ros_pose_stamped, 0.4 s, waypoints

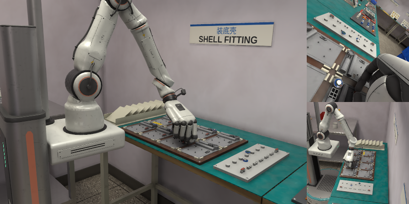R 445 -169 4, 0 -1 -100, -2 -100 1, 0, tips 24 54 155, 27 76 157, 9 64 89, -15 61 79, -31 59 72. Base. Camera -341 -998 456, 58 78 -23, 81 -59 2
pose: {position: {x: 0.4455, y: -0.1692, z: 0.0039}, orientation: {x: 1.000, y: -0.010, z: 0.002, w: 0.003}}
gripper: {position: 0.0000}
thumb: {thumb_x: 0.0238, thumb_y: 0.0538, thumb_z: 0.1550}
index: {index_x: 0.0269, index_y: 0.0762, index_z: 0.1573}
middle: {middle_x: 0.0092, middle_y: 0.0638, middle_z: 0.0891}
ring: {ring_x: -0.0146, ring_y: 0.0612, ring_z: 0.0792}
little: {little_x: -0.0313, little_y: 0.0593, little_z: 0.0721}
base: {forward: 0.0000, left: 0.0000, turn_left: 0.000}

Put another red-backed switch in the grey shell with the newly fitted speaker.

pose: {position: {x: 0.4449, y: -0.1639, z: 0.0137}, orientation: {x: 1.000, y: -0.009, z: 0.002, w: 0.003}}
gripper: {position: 0.0090}
thumb: {thumb_x: 0.0244, thumb_y: 0.0436, thumb_z: 0.1549}
index: {index_x: 0.0255, index_y: 0.0879, index_z: 0.1574}
middle: {middle_x: 0.0092, middle_y: 0.0628, middle_z: 0.0961}
ring: {ring_x: -0.0146, ring_y: 0.0592, ring_z: 0.0842}
little: {little_x: -0.0308, little_y: 0.0573, little_z: 0.0761}
base: {forward: -0.0001, left: 0.0000, turn_left: 0.000}
